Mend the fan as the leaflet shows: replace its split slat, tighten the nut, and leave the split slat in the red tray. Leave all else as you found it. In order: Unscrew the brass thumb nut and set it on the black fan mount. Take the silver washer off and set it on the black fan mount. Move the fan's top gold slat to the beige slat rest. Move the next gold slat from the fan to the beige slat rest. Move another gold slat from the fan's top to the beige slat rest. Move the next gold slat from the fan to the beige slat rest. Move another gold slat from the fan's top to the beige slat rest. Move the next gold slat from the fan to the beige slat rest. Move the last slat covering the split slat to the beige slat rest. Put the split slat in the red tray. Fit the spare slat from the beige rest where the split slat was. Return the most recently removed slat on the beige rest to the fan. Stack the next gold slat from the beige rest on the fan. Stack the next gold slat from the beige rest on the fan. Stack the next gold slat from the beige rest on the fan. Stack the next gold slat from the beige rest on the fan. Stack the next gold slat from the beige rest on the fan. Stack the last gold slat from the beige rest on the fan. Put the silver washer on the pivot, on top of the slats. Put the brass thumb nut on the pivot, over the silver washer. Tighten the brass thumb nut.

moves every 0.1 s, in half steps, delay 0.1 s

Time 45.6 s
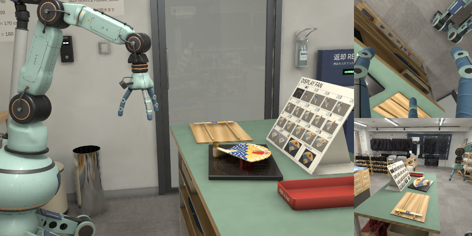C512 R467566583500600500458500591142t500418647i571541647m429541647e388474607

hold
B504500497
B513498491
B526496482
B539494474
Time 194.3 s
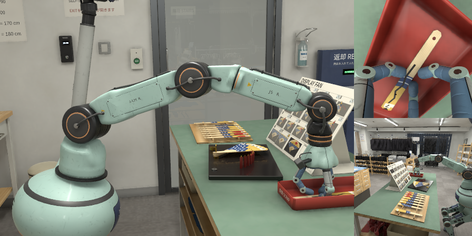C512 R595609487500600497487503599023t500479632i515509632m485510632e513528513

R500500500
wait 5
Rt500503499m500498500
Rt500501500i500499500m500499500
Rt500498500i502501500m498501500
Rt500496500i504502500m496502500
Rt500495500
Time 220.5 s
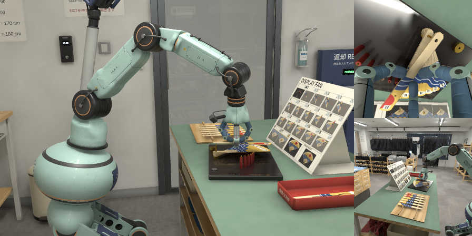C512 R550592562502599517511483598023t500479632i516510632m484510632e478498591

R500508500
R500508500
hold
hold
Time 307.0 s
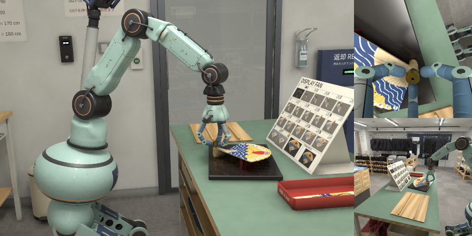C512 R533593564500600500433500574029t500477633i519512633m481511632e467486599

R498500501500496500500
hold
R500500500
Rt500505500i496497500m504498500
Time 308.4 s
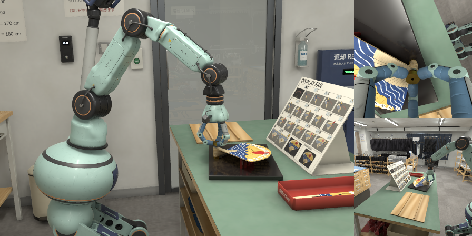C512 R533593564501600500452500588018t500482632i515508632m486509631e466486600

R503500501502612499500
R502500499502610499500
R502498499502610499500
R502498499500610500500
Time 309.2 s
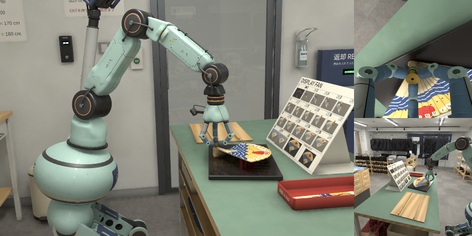C512 R533593564500600500592500538018t500482632i515508632m486509631e467486599

R502498499500610500500
R502500499502612499500
R499500498502610499500
R499498498500612500500
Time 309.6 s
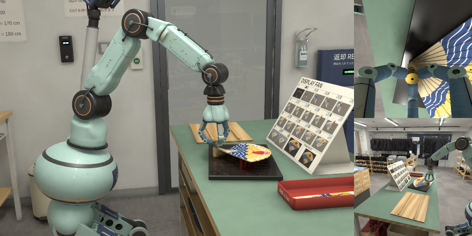C512 R533593564500600500591500458018t500482632i514508632m485508631e467486599

R500498500500610500500
R500500500502612499500
R499500498502612499500i493496495m506495495
R499498498500610500500
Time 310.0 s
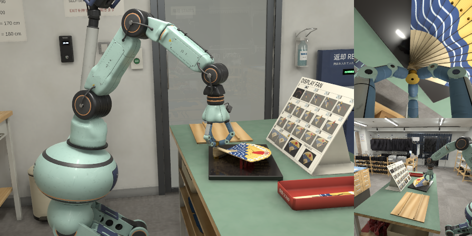C512 R533593563500600500529500404018t500482632i514508632m485509631e467486599

R500498500500610500500
R500500500500610500500
R500500500502612499500
R500498500502610499500
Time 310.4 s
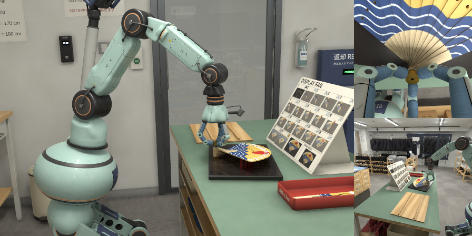C512 R533594563500600500448500415018t500482632i514508632m485508631e467486599

R498498501500612500500
R499498503500610500500
R501498502500610500500
R501498502503604501500i494495496
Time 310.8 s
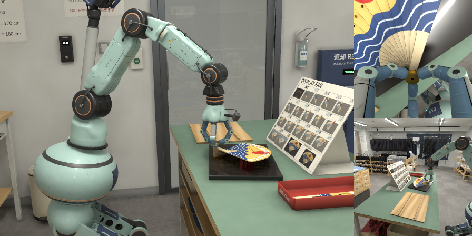C512 R532594564501600500402501482018t500482632i514508632m485508631e466485599

R500498500502564499500
R500498500500522500500
hold
Rt500504498i496497497m504497497
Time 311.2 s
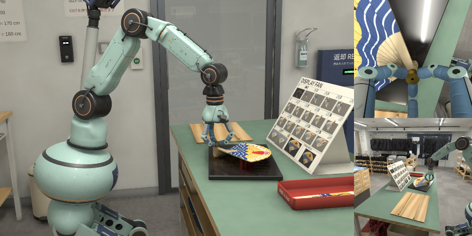C512 R532593564501600500405501531018t500482632i515508632m485508631e466486599

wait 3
R500498500
hold
hold
R500498500500494500500t500502499i498499499m502498499
R500498500500482500500t500500499i499500500m501500500
R500498500500446500500t500498500i502501500m498501500
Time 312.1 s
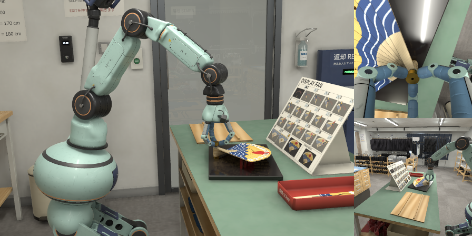C512 R533593564500600500404500529019t500482632i515508632m485508631e466486599

R499498498500410500500t500496500i504501500m497502500
R499500498498394501500m497502499
R500500500498390501500
R502500499500388500500i501501500m499501500
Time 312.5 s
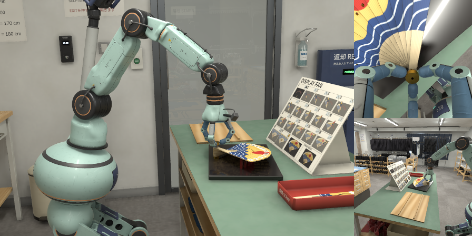C512 R532593563500600500404500472026t500478632i518509632m482510631e466486599

R502500499500390500500i501502500m499501501
R499500498500390500500
R500500500500390500500
R502500499500390500500m499500501
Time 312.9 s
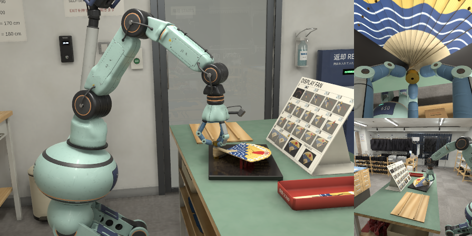C512 R533593563500600500466500406029t500477632i520511633m481511632e467486599

R502500499500392500500
R500500500500390500500
R500500500498390501500
R503500501497390499500
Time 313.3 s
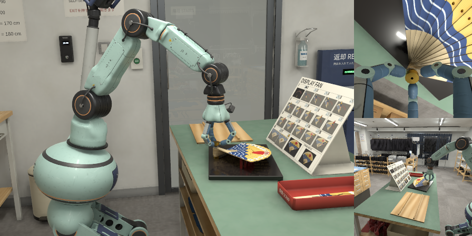C512 R533593563500600500537500407030t500477632i520511633m480511632e467486599

R503500501500390500500
R501500502500390500500
R500500500500390500500
R500500500498392501500
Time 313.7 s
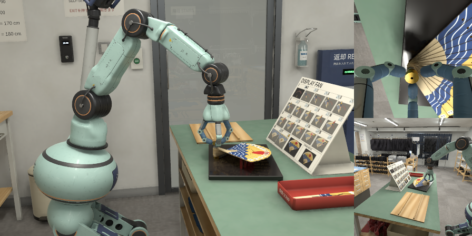C512 R533593564501600500597499474030t500477632i520511633m480511632e467486599

R500500500498388501500
R499500503500390500500
R499500503500390500500
R500500500498392501500
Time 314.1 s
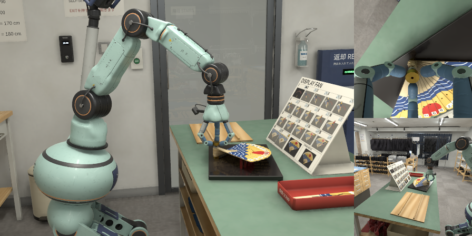C512 R533593564501600500589499546030t500477632i520511633m480511632e467486599

R500500500498390501500
R498500501500390500500
R498500501500392500500
R498500501498390501500
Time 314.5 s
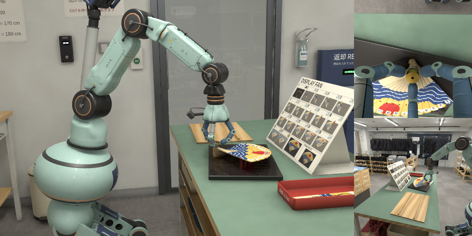C512 R533593564500600500527500596030t500477632i520511633m480511632e467486599

R500500500498390501500
R500500500500390500500
R500500500500398500500
R497500499500436500500
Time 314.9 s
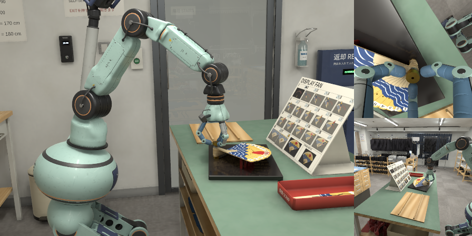C512 R533593564500600500447500585030t500477632i520511633m480511632e467486599

hold
R500500500
R500500500499500498500
R500500500
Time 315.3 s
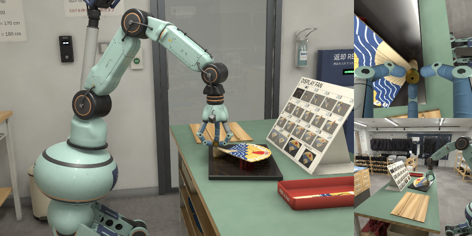C512 R533593564500600500425500566030t500477632i520511633m480511632e466485600

R500500500500500500500
hold
Rt500505500i496498500m504498500
hold
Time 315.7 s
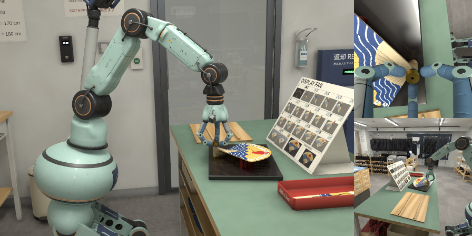C512 R533593564500600500425500566030t500477632i520511633m480511632e466485600

Rt500505500i496498500m504498500
Rt500499499i499500499m501500499
Rt500501498i497498497m503498497
Rt500504497i494496496m506497496
R500500500500508500500t500506497i493496495m507496495
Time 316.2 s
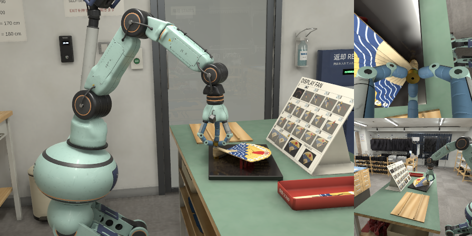C512 R533593564500600500425500566022t500480632i516509632m484509632e466486599

R500500500500546500500m506497496
R501498502500588500500t500506497i493496496m507496496
R501498502500608500500
R502498499502612499500
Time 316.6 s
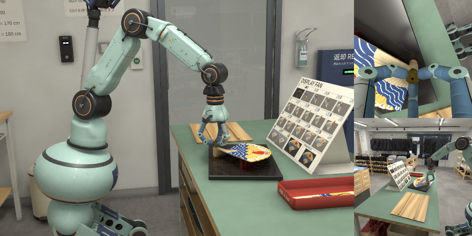C512 R533593564500600500461500592019t500482632i515508631m486509631e466486600

R502500499502610499500
R502500499501612502500
R503500501501612502500
R502500499500610500500
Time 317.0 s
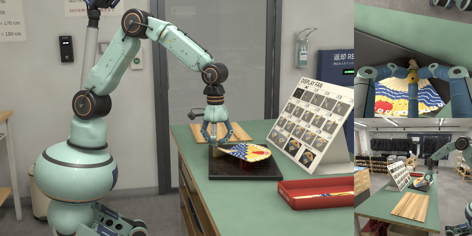C512 R533593564500600500533500594018t500482632i515508631m486509631e467486599

R500500500500612500500
R502500499502610499500
R502500499502610499500
R502500499500610500500
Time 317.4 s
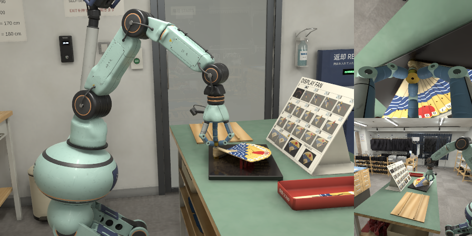C512 R533593564500600500592500539018t500482632i515508631m486508631e467486599

R502500499500610500500
R500500500500610500500i492497496m506495497
R500500500500614500500
R502500499500610500500
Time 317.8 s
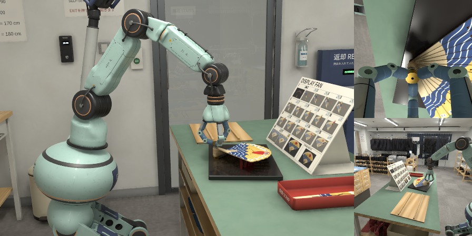C512 R533593564500600500590500457018t500482632i515508631m486508631e467486599

R499500498502612499500
R499500498502610499500
R500500500500612500500
R500500500500612500500
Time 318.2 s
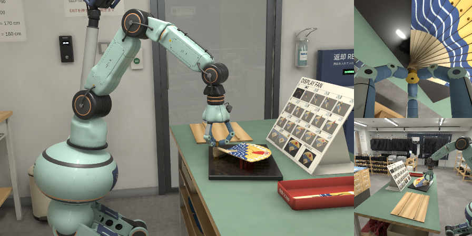C512 R533593563500600500518500402018t500482632i514509631m485508632e467486599

R500500500500610500500
R500500500500610500500
R500500500500610500500
R500500500500610500500
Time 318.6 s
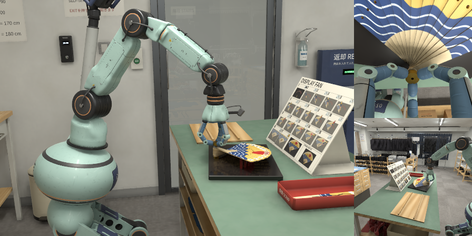C512 R533593563500600500448500414018t500482632i514509631m485508632e467486599

R500500500500612500500t500505497i494495496m508496495
R500500500500610500500
R501500502500610500500
R501502502500602500500
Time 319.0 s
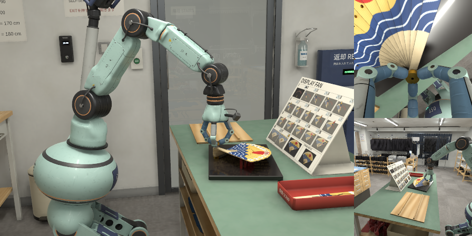C512 R532593564500600500400500492018t500482632i515508631m485508632e467486599

R500502500500564500500
R500500500
hold
hold
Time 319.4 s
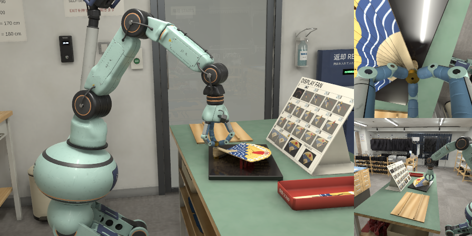C512 R532593564500600500405500530018t500482632i515508632m486508631e467486599

hold
hold
R500502500
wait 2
R500502500500494500500t500503499i496498498m503497498
R500502500500482500500t500501500i499500500m501500500
R500502500500446500500t500498500i502501500m498501500
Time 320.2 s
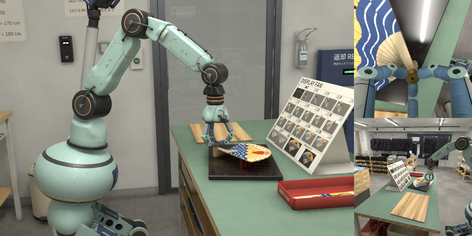C512 R532593564500600500404500528018t500482632i515508632m486508631e467486599

R499502498500410500500t500496500i504502500m497502500
R501502497500394500500i503501500
R501502497500392500500
R500500500500392500500i501501500m498501500
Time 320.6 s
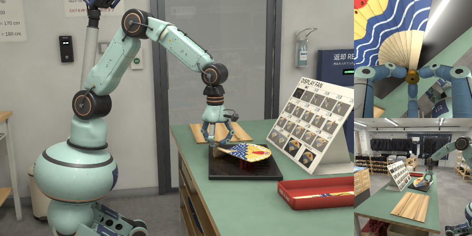C512 R533594563500600500404500471025t500478632i518510632m483510632e467486599

R500500500500390500500i501501500
R502500499500388500500i501501501m498501501
R502500499500392500500i501501501m499501501
R502500499500390500500
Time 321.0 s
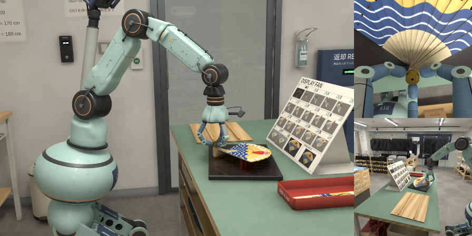C512 R533594563500600500457500410028t500478632i519511632m481511632e467486599

R500498500500392500500
R500500500500392500500
R502500499500392500500
R502500499500390500500
